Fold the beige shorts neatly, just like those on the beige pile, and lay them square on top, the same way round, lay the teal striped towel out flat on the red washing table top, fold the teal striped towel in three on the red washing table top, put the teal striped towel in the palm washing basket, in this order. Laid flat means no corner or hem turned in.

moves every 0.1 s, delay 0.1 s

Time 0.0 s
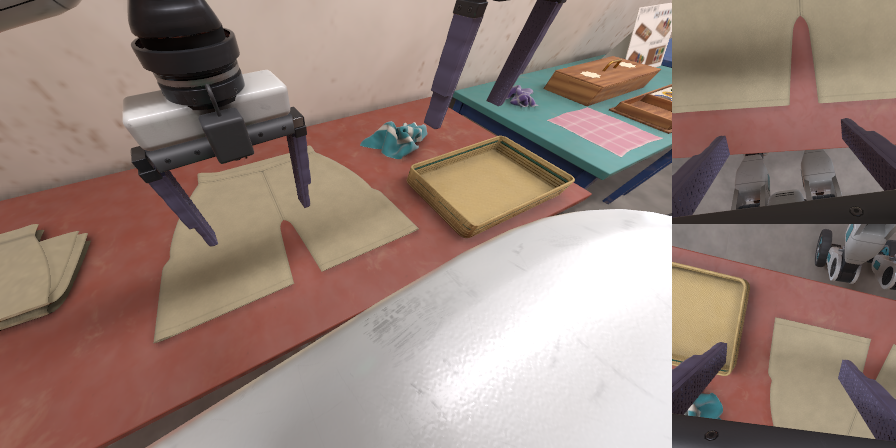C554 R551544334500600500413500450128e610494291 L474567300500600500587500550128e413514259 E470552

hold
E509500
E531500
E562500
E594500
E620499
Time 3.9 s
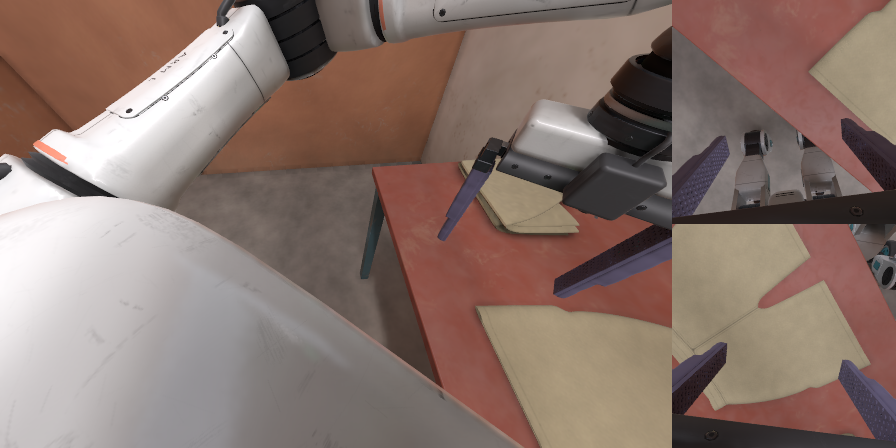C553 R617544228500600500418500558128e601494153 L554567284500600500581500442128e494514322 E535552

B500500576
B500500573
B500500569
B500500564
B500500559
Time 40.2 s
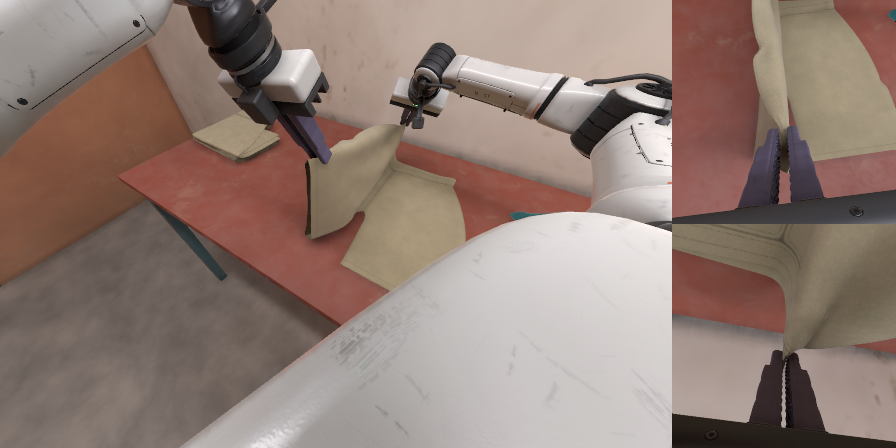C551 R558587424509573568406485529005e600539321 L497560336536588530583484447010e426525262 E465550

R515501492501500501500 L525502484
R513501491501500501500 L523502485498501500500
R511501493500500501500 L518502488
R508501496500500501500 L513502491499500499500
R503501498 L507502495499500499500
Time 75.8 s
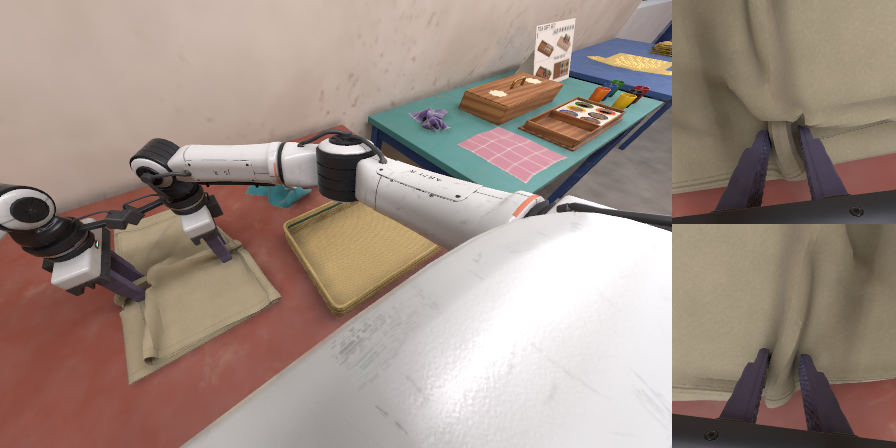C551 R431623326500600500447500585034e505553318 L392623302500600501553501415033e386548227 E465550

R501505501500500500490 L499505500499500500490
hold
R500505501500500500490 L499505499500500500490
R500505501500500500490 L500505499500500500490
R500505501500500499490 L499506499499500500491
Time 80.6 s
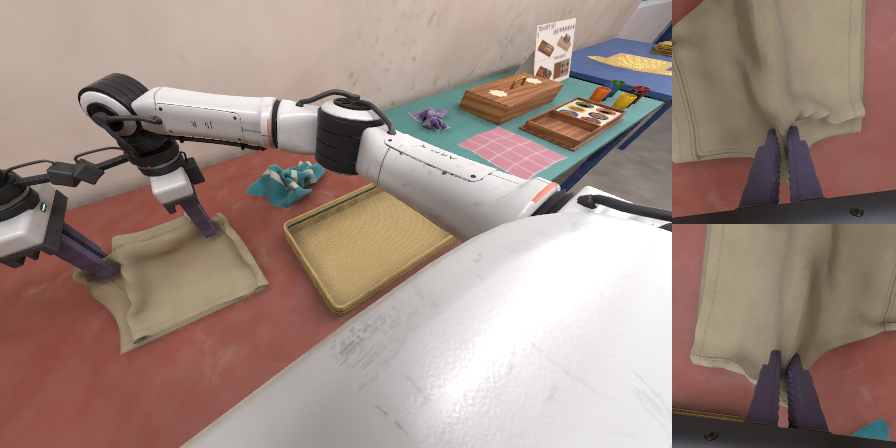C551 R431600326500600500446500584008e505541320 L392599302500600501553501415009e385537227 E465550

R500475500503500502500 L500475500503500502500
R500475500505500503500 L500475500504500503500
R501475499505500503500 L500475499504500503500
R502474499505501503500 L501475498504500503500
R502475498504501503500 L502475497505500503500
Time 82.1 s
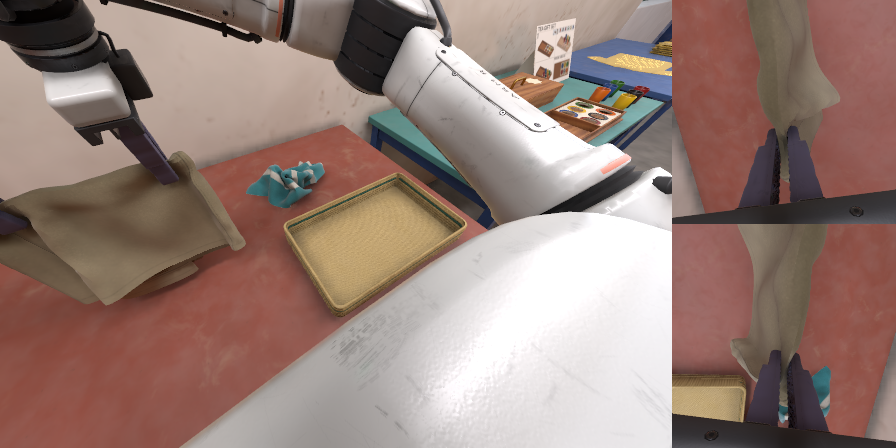C551 R434558321486596522449474582008e513515322 L395557297485596522551527419009e383519215 E465550

R503476495503500502500e506481495 L503476495503500502500
R502480496503500502500 L503481496502500502500
R502486497 L502486497502500502500
R501493499501500501500 L501492498
hold
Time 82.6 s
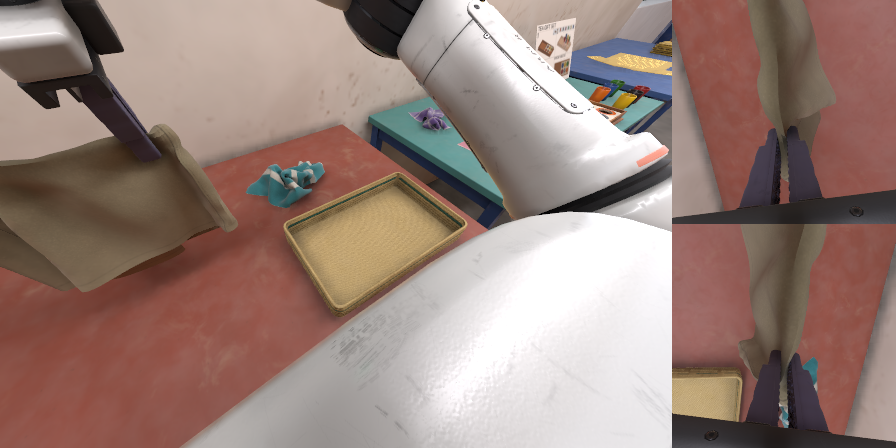C551 R435546319483594528450467580008e516506319 L396546295481594528550533420008e383515213 E465550

hold
hold
hold
hold
hold
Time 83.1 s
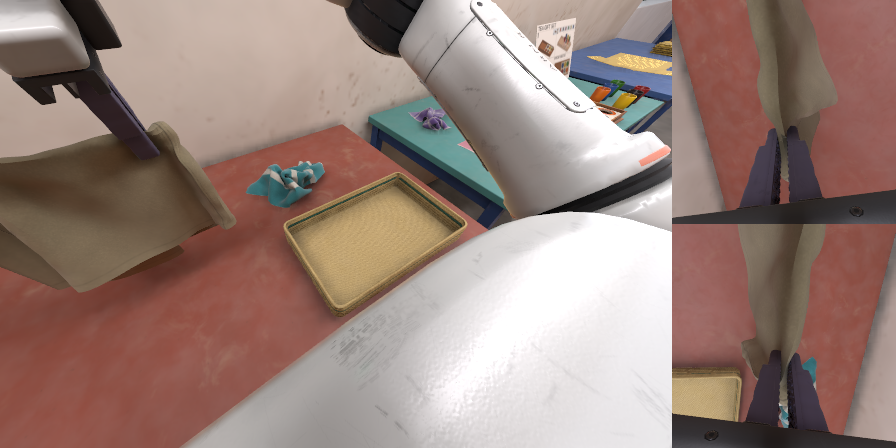C551 R435546319482594528450466580008e516506320 L396545294481594528550534420008e383514213 E465550

hold
hold
hold
hold
hold
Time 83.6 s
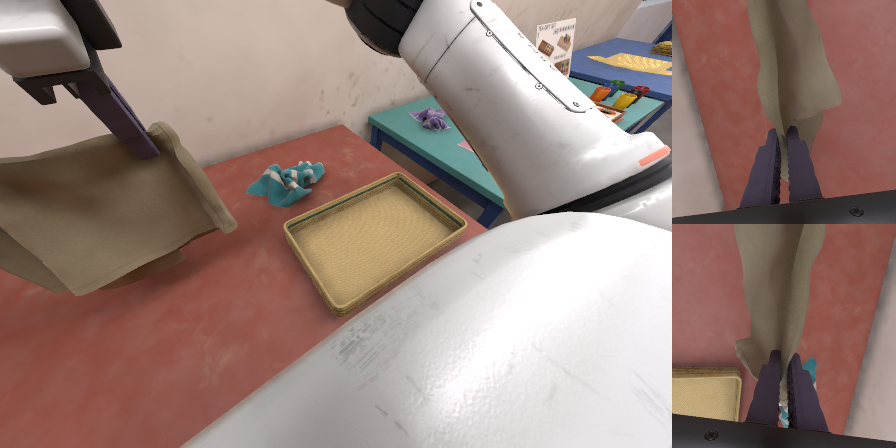C551 R435546319482594528450466580008e516506320 L396545294481594528550534420008e383514213 E465550

hold
hold
hold
hold
hold
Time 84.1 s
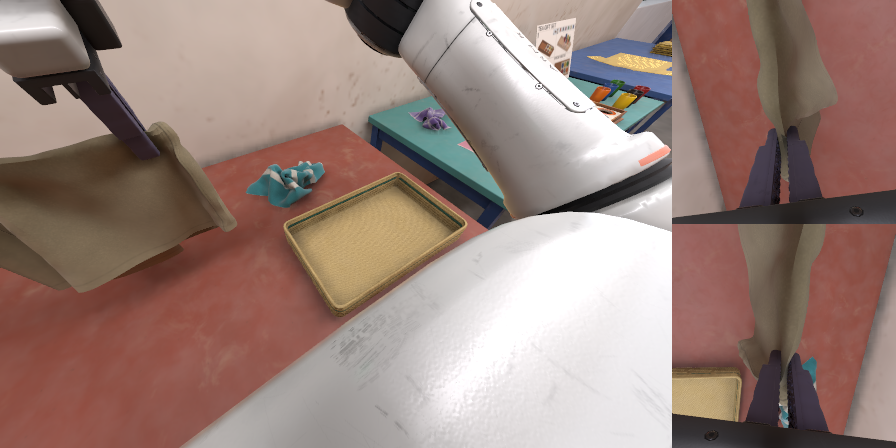C551 R435546319482594528450466580008e516506320 L396545294481594528550534420008e383514213 E465550

hold
hold
hold
hold
hold
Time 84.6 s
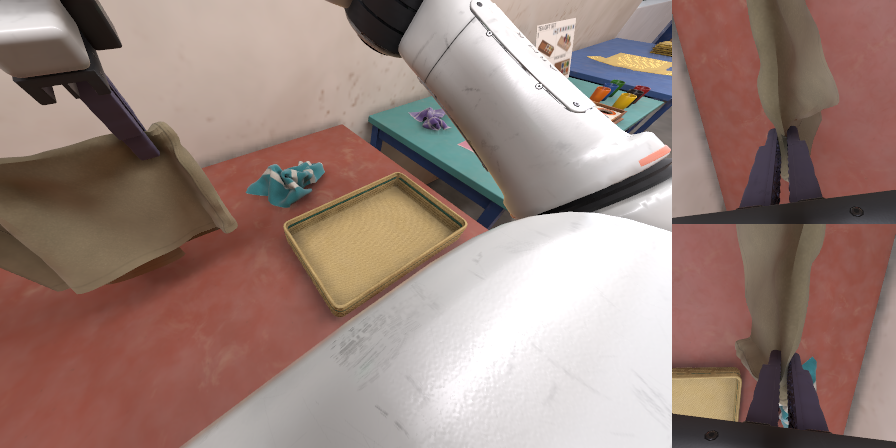C551 R435546319482594528450466580008e516506320 L396545294481594528550534420008e383514213 E465550

hold
E512498
E538495
E571491
E601488
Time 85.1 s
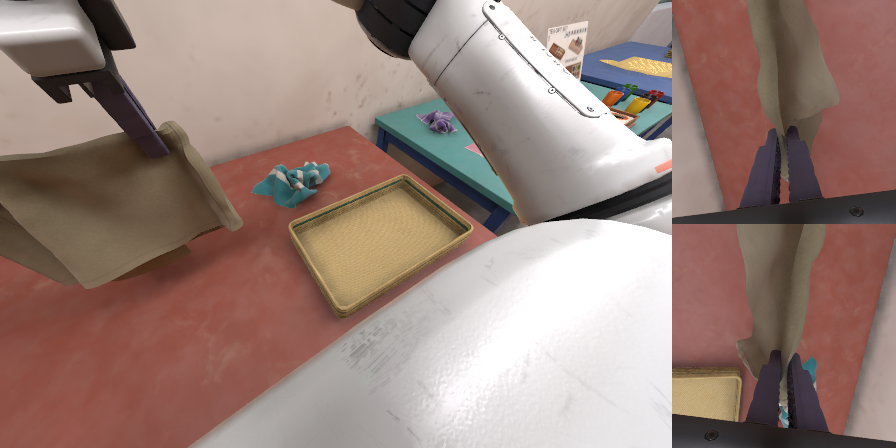C551 R440546322484594529454466582008e521506319 L400545300483594529546534418008e383515219 E468550

E617487
E616487
E598489
E566492
hold
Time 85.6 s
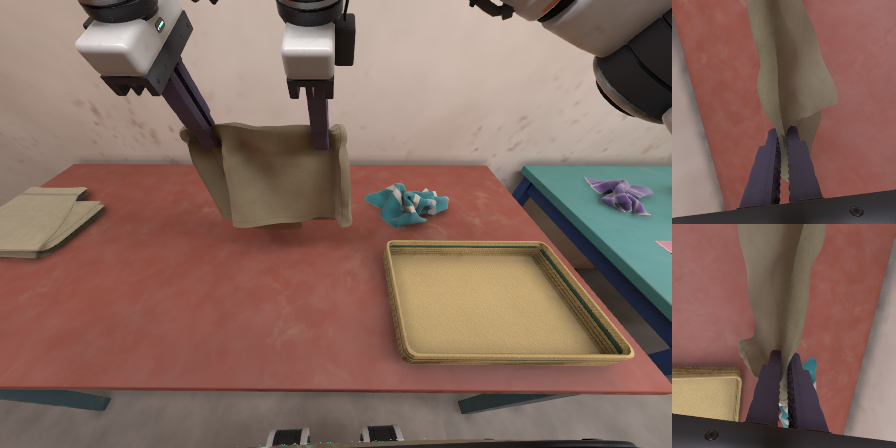C547 R501547340502594533507466594008e567507292 L455547343501594534493534406008e397516285 E501546

hold
hold
hold
hold
hold
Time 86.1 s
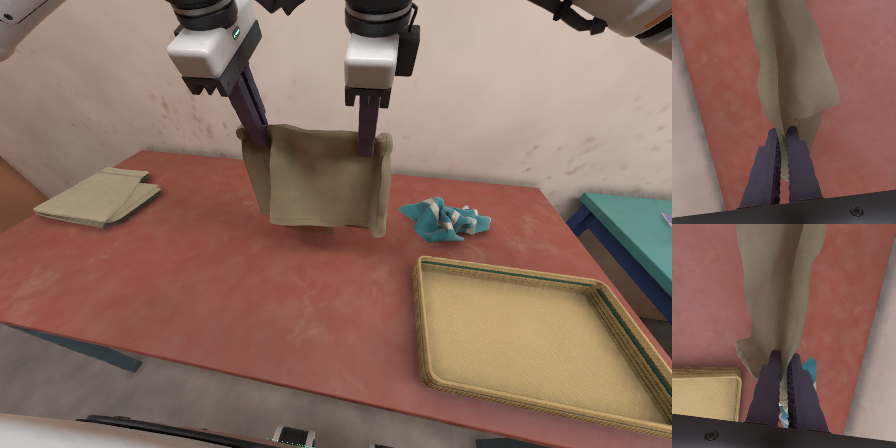C546 R515548339506594533518466592008e574508284 L469547347505594533482534408008e404516297 E508545

hold
hold
hold
B500500502
B500500508
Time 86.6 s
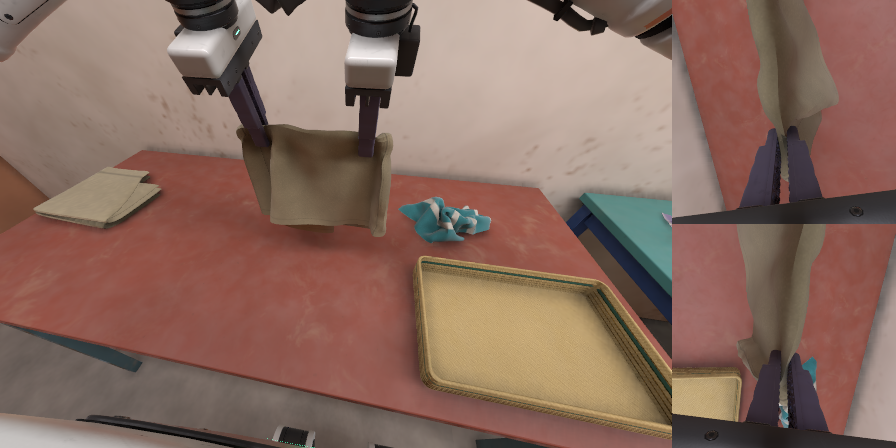C546 R515548339506594533518466592008e574508284 L469547347505594533482534408008e404516297 E508545

B500500515
B500500522
R499499499 L499500500 B500500528
B500500534
B500500541
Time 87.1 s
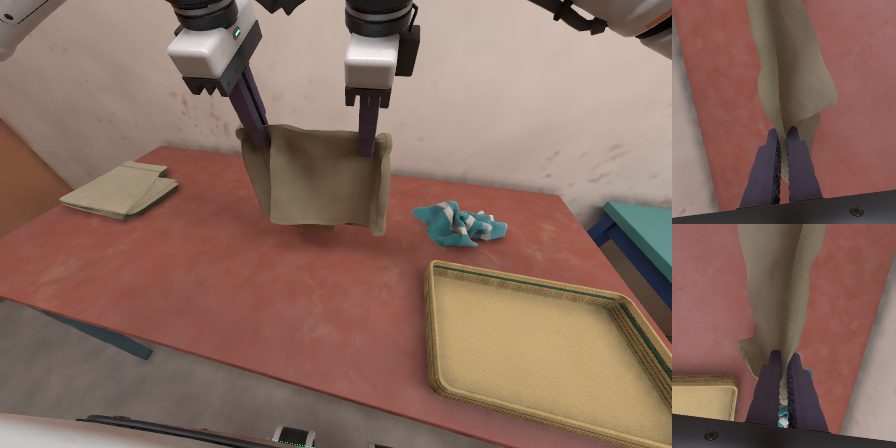C546 R515548338506594533518467592008e574508284 L469547347505594533482534408008e404516297 E508545

L499499500 B500500547
R499500500 B500500552
L499499499 B500500557
B500500562
B500500566
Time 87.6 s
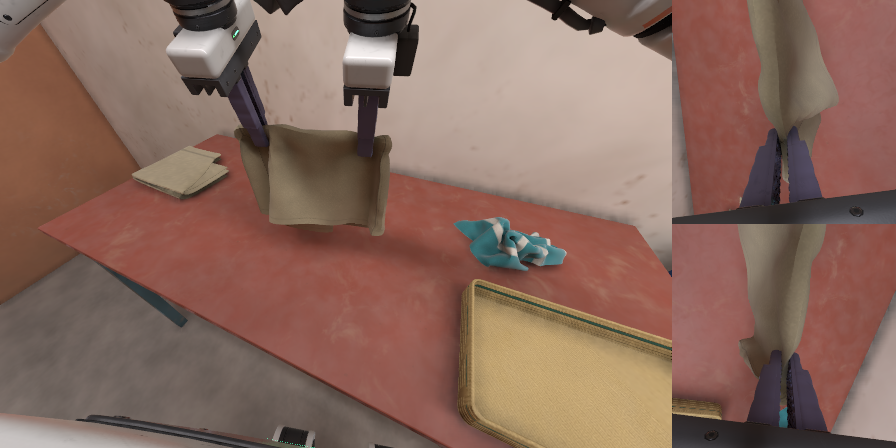C546 R514548338506594533518467592007e573508284 L469547347505594533482534408008e404517297 E508545

B500500570
B500500574
L499500500 B500500577
B500500579
B500500580
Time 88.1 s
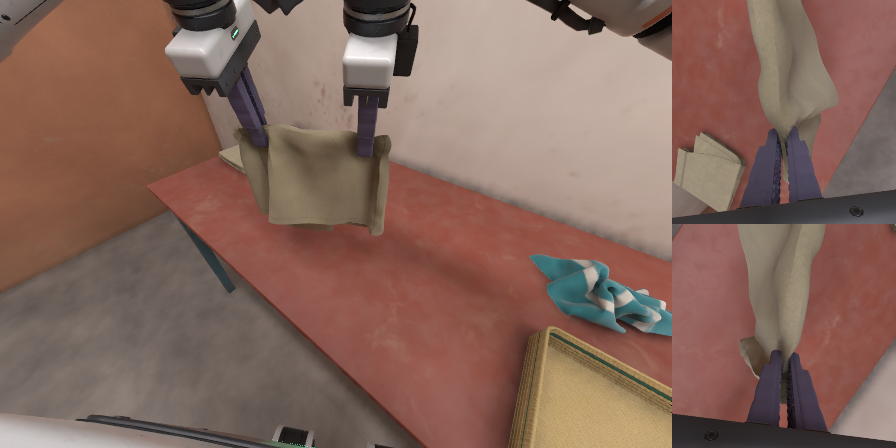C546 R514548338506594533518467592007e573508284 L469547347506594533482534408008e404517297 E508545

B500500581
B500500582
B500500582
B500500581
B500500579
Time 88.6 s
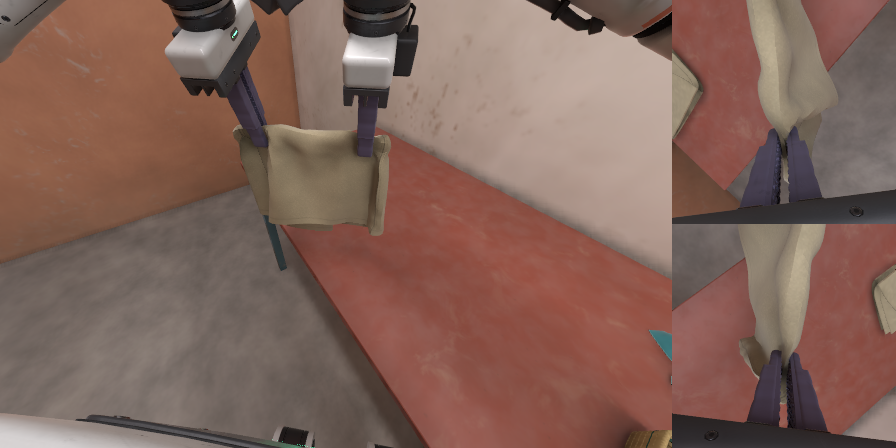C546 R514548338506594533518467592007e573508284 L469547347506594533482534408008e404517296 E508545

B500500578
B500500576
B500500573
B500500569
B500500565
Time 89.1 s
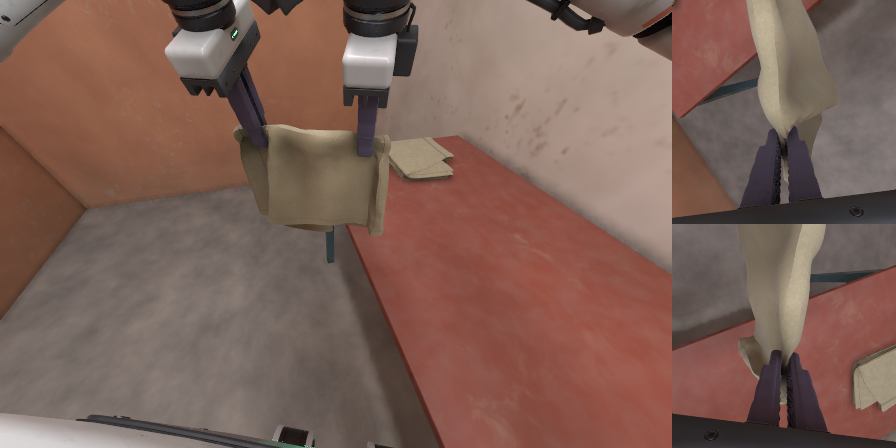C546 R514548338507594533518467592007e573508284 L469547347506594533482534408008e404517297 E508545

B500500561
L500499500 B500500556
B500500551
L501499500 B500500545
B500500539
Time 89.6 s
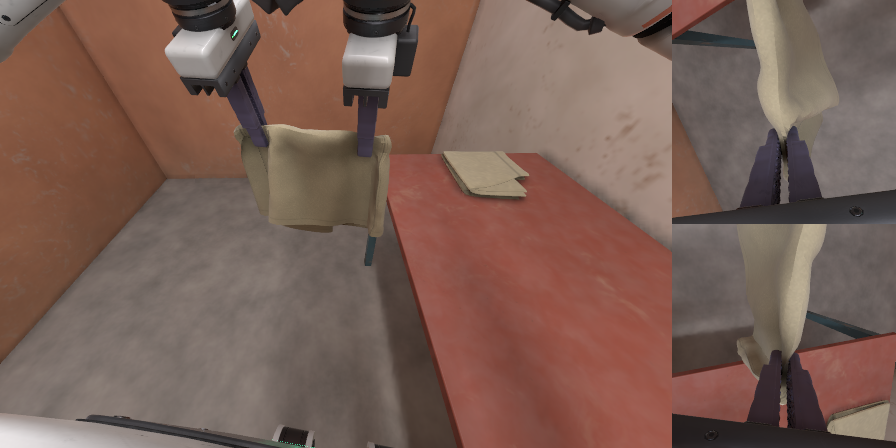C546 R514548338507594533518466592007e572508285 L469547347506594533482534408008e402517295 E508545

B500500533
B500500526
R501500500 B500500519
B500500513
R502499500 L501499500 B500500507
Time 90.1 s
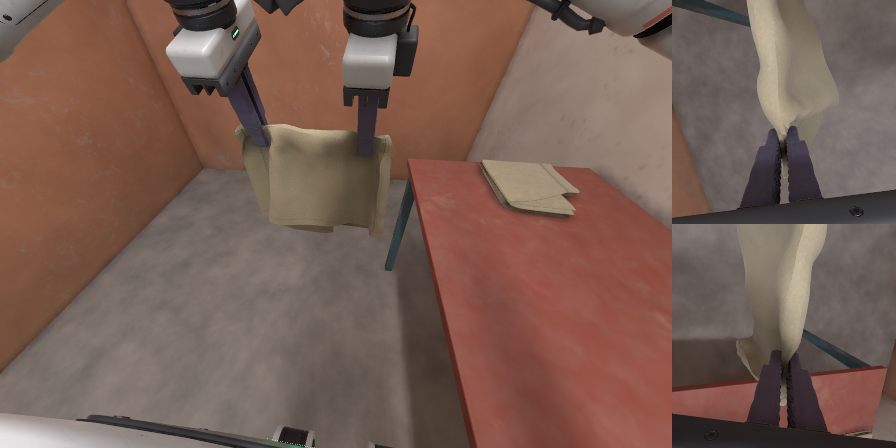C546 R514548338507594533518466592007e574508284 L469547347506594533482534408008e404517297 E508545

B502500502
B507500499
B513500499
R500501501 L500501501 B519500500
B526500501
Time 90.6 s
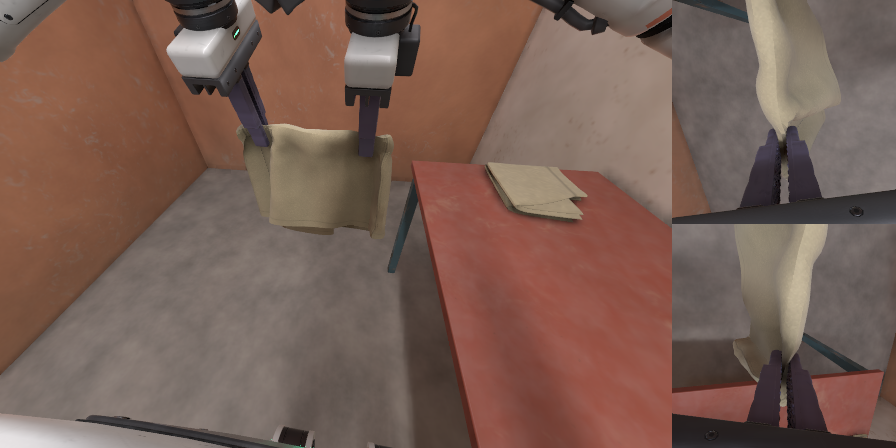C546 R515548339506594533518466592007e574508284 L469547347505594533482534408008e404516297 E508545

B532500501
B537500500
B541500500
B546500500
B551500500
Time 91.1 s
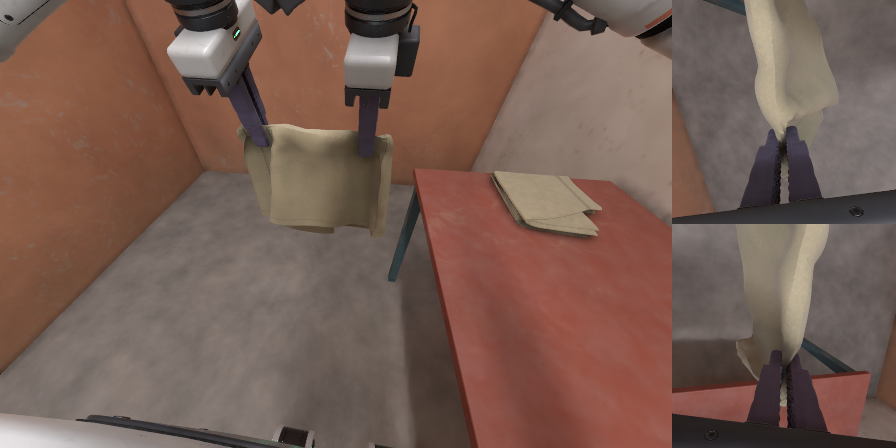C546 R515548338506594533518466592007e574508284 L469547347505594533482534408008e404517297 E508545

B556500500
B559500500
B562500500
B565500500
B567500501
